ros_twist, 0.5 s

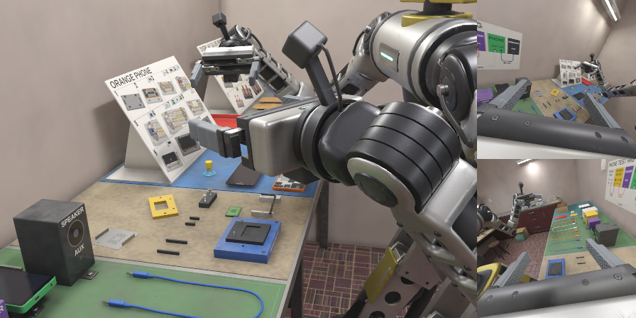R 399 -166 288, 10 96 -26, 99 -11 -2, 110. L 334 289 332, 55 -83 -7, -83 -56 5, 110. Base. Camera 316 776 466, 6 -94 -35, -100 -4 -5

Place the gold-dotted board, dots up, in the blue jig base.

right_twist: {linear: {x: 0.019, y: 0.084, z: -0.204}, angular: {x: -0.75, y: 0.20, z: -0.06}}
right_gripper: {position: 0.110}
left_twist: {linear: {x: 0.000, y: 0.000, z: 0.000}, angular: {x: 0.00, y: 0.00, z: 0.00}}
left_gripper: {position: 0.110}
cmd_vel: {linear: {x: 0.000, y: 0.000}, angular: {z: 0.000}}
